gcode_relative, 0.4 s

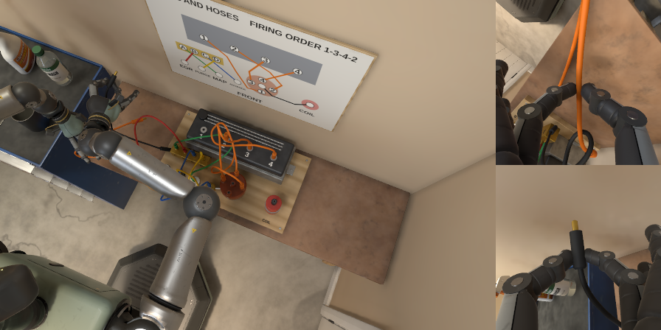R 664 210 335, 86 39 -32, 6 -71 -70, 7, tips 0 -13 143, 23 78 145, 0 12 145, -23 78 145. L 526 307 90, -7 -37 -93, 79 55 -28, 3, tips 0 12 146, 23 -81 144, 0 -9 148, -23 -87 141. Base. Camera 308 -400 1309, 27 11 -96, 38 -93 0

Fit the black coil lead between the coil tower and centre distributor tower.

T1 G91 G1 X27.6 Y-8.5 Z15.0 A0.1 B0.0 C2.5 S0.0
T2 G91 G1 X0.0 Y0.0 Z0.0 A0.0 B0.0 C0.0 S0.0
T2 M100 (index) 0.0 1.1 0.2
